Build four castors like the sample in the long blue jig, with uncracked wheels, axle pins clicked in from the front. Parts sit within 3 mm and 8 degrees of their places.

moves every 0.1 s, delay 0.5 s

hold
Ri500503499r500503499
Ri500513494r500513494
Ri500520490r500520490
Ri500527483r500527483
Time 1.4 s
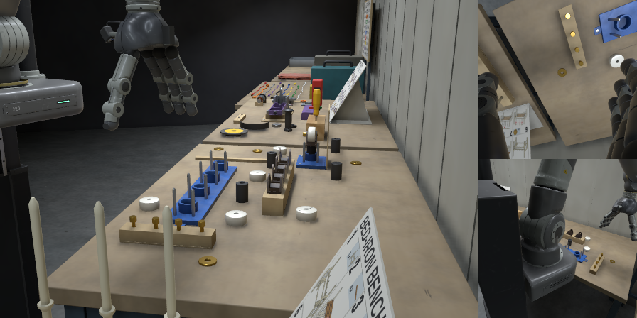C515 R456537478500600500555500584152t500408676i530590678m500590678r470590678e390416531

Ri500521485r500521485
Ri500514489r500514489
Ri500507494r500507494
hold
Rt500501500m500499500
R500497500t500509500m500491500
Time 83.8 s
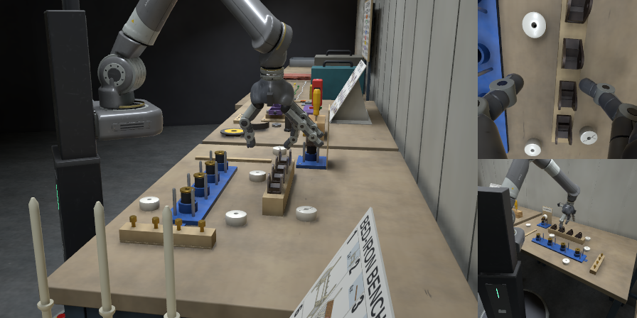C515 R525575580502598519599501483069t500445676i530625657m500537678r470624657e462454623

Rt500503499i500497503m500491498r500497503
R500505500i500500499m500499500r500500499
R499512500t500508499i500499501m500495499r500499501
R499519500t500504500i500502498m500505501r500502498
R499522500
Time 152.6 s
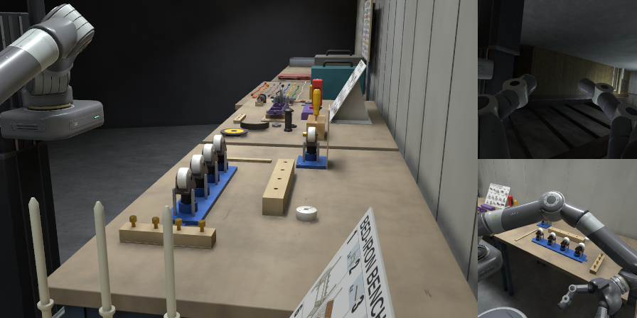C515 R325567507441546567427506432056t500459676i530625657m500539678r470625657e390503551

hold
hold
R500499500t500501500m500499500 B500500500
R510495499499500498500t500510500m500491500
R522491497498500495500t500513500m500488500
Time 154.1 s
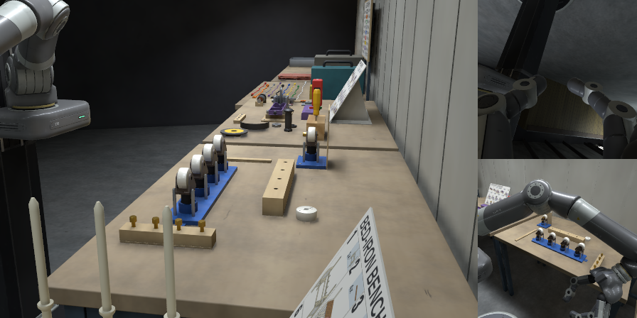C515 R348564505464572559432523431019t500477674i530623658m500518676r470623658e381489559

R559507493484497475500
R558508493484497476500
R557509492484497476500
R558510492483497476500
R558511493483497477500
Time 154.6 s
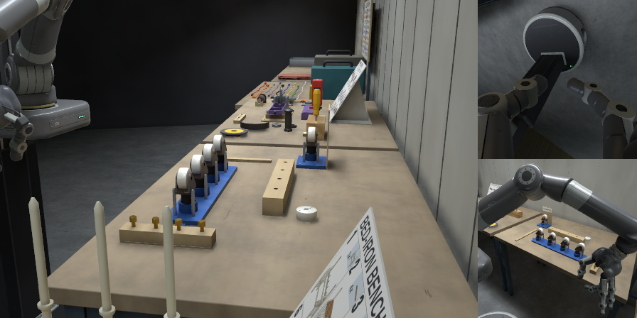C515 R382567501499592540450534421027t500474676i530624657m500524678r470624658e384478569

R558512493483498479500e504493511
R559513492483499480500e506498508
R558514492483499481500
R557515493484499482500
R557517492485499484500
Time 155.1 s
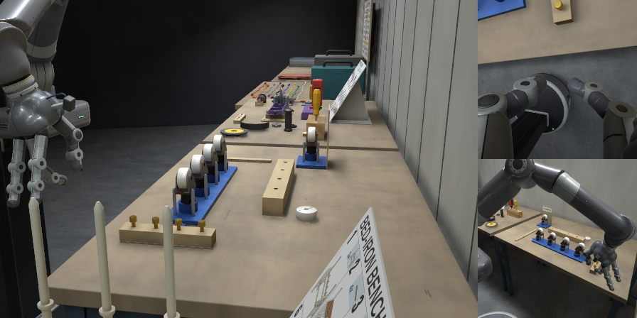C515 R415573497538591515471528409027t500473676i530624657m500524678r470624658e384470577

R554520492487500486500
R549521493489500489500
R533519495492501492500
R517516497
R506509499498501498500
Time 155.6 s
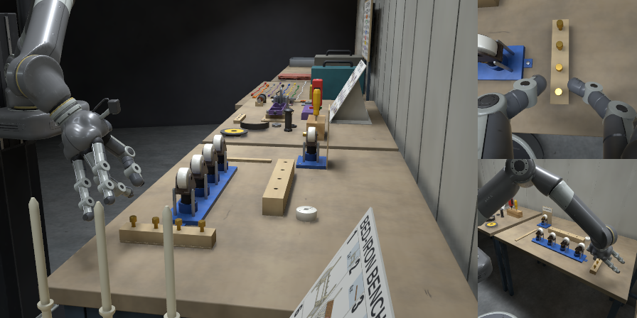C515 R448580493567574494482509402027t500473676i530624657m500524678r470624658e387472577

hold
hold
hold
R499511500
R500520500t500504500m500497500
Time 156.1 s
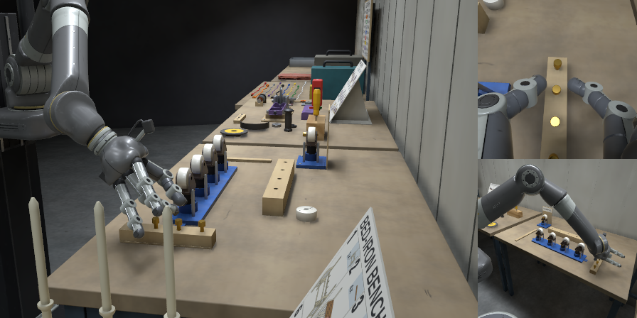C515 R465588491575565487483500402027t500473676i530624657m500524678r470624658e391480573

R500522500t500505500m500496500
R500516500t500505500
R499509501t500505500m500496500
Rt500505500m500496500
Rt500505500m500496500
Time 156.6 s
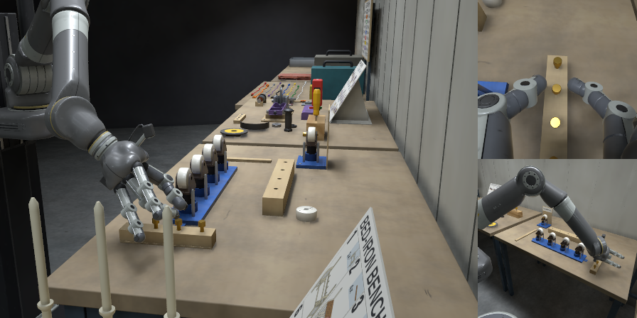C515 R464592491575564486482500402026t500474676i530624657m500524678r470624658e392482572

Rt500505500m500496500
Rt500501500m500501500
Rt500507497i500497502m500488496r500499501
R500498500t500514493i500493506m500476489r500496504
R500491500t500520490i500492506m500468484r500492507
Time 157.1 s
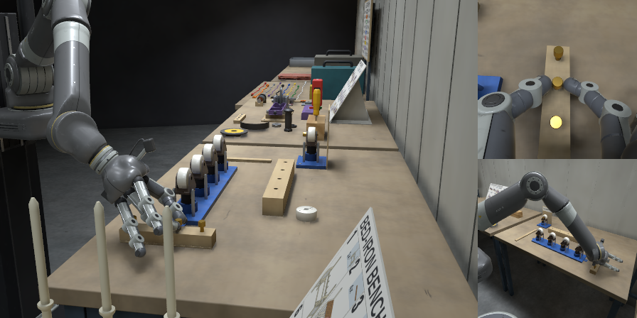C515 R464597491575564486482500402013t500481676i530624657m500518678r470624658e392485570

R500482500i500492506r500491507e501491508
R500475500t500520491i500492506m500469484r500492506
R500472501501501500500i500492505r500492506
R497468505508506499500i500492505r500492505
R494467511516512498500i500492505
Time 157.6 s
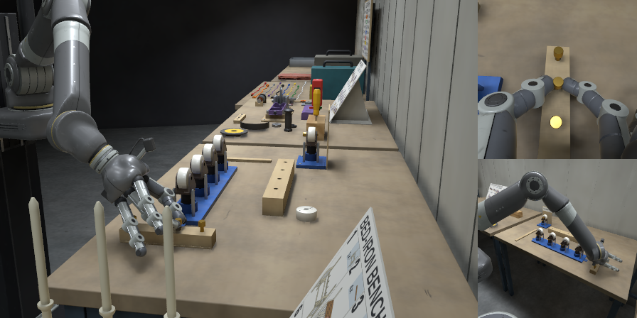C515 R464595491575564486482500402008t500484675i530618662m500516677r470620661e392484571

R493470516524518497500i500492505
R492474518530523497500i500492504r500495503
R492479518532525497500i500491504r500493504
R492483516532525498500
R493490515532526498500
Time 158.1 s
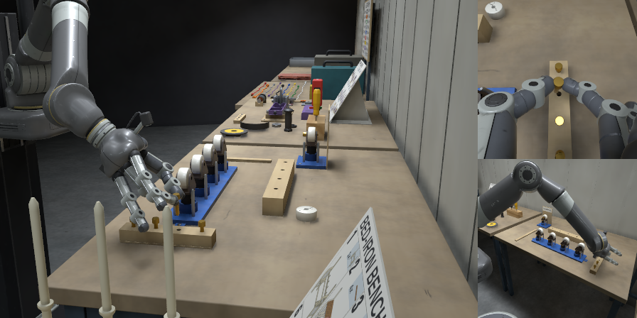C515 R463580493575565487473512405008t500484675i530606670m500516677r470607671e390474578

R493496514532526498500
R493500514532526498500
R493501514531526498500
R493502514531527499500
R494501514531527500500
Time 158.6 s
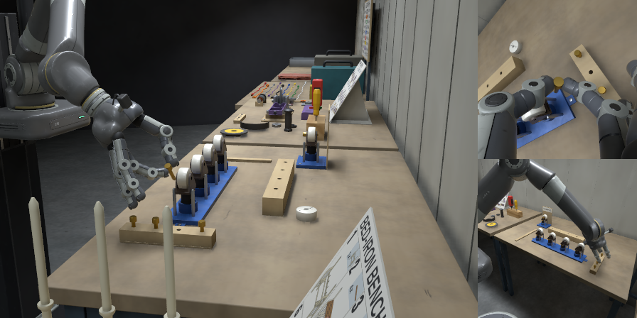C515 R458569503573568491438559449008t500484675i530596675m500516677r470600675e388465587

R493501513531527500500
R493501513530527500500
R493502514530527501500
R494501515530527501500
R493501514530528501500e507499511
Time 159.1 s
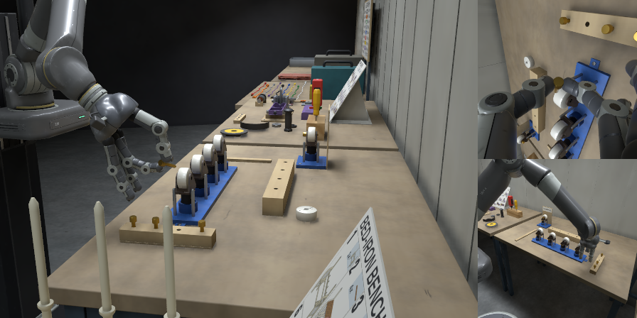C515 R454570511571571495432569525008t500484675i530595675m500516677r470599675e389463592

R492502515530528502500
R493504516529528502500
R492508517529528502500
R491517518527526502500
R491525517523522503500
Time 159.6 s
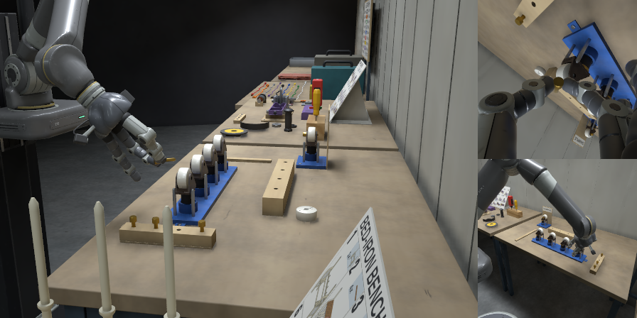C515 R450570518568573500463534586008t500484675i530595675m500516677r470599675e392462598

R495525510514513502500
R498520504
R499511501
R500504500500500500500
R500500500
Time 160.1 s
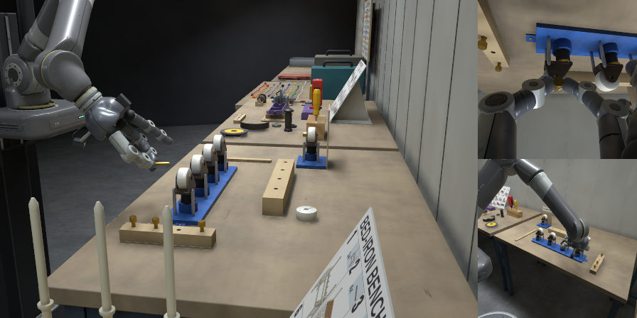C515 R445577528566575504512484598008t500484675i530595675m500516677r470599675e395463601

hold
hold
hold
R505500498499499499500
R510500497499498498500
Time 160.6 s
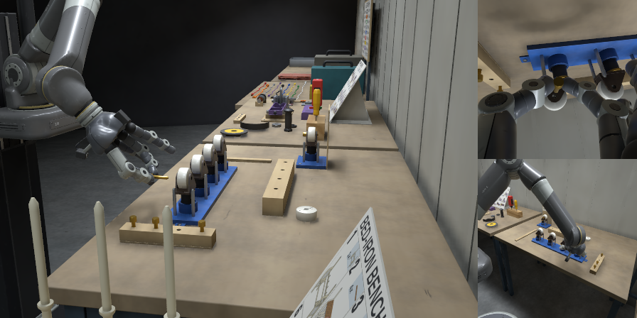C515 R445583529566575505516480597008t500484675i530595675m500516677r470599675e398466599

R511500497
R510499498500499499500
R509499498
R508500498
R510500498
R511500498
R511500498
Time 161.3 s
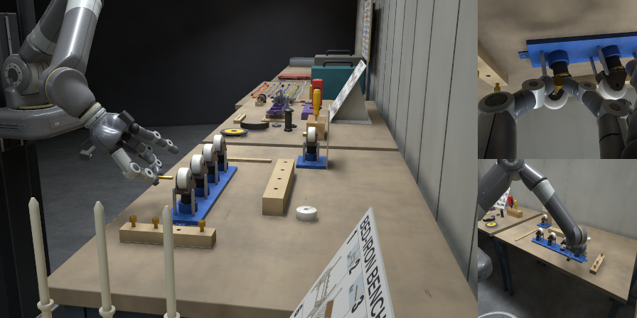C515 R449583527567574506513480597008t500484675i530595675m500516677r470599675e399467598

R510500499t500514494m500476488r500499500
R508500499t500505498m500491497
Rt500499500m500501500r500501500
Rt500498500m500502500r500501500
Rt500497500m500502500
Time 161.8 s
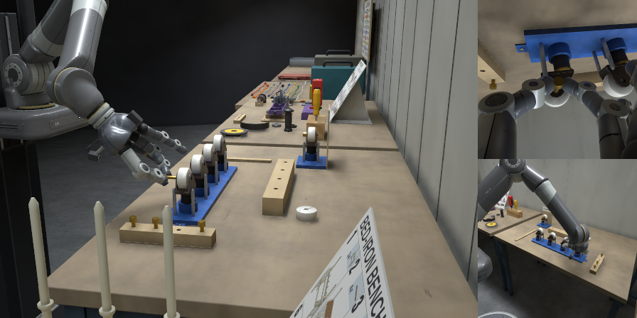C515 R454583526567574506513480597008t500484675i530595675m500516677r470599675e401469598

Rt500496500m500503500
Rt500494500i500513493m500504500r500512493
Rt500494500i500520489r500518488
R499500500r500517488
R492500502t500498501i500516489r500513489
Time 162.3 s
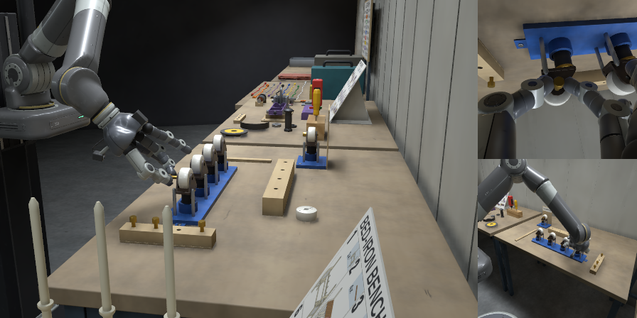C515 R456583526567574506513480597013t500482675i530595675m500518678r470600675e402470598

R484500503i500511492r500509493
R481500499i500508493r500506495
R484501493
R492502488i500501499
R500502487i500503497r500504496
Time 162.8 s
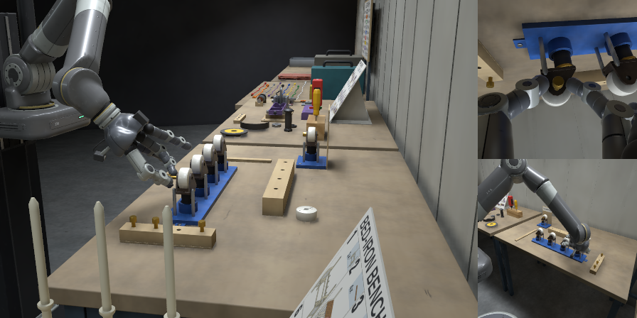C515 R456583526567574506513480597023t500476675i530614665m500522678r470616664e401469598

R507502491i500503497r500503497
R512501495i500505496
R513500498r500503497
R516500498i500505496m500500501r500503497
R516501498i500504497
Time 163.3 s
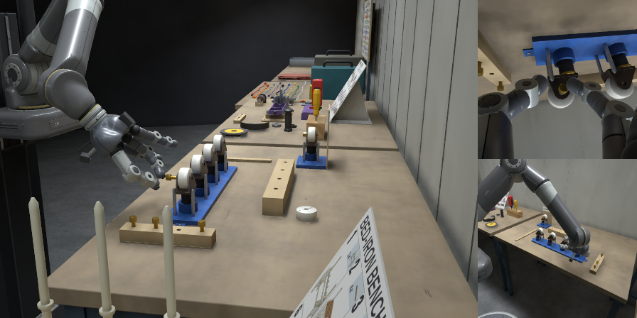C515 R449584523567574506513480597024t500475676i530621661m500522678r470620661e400470595

R514501498i500502498m500499502r500503497
Rr500503497
Rr500503497
Rr500503497
hold
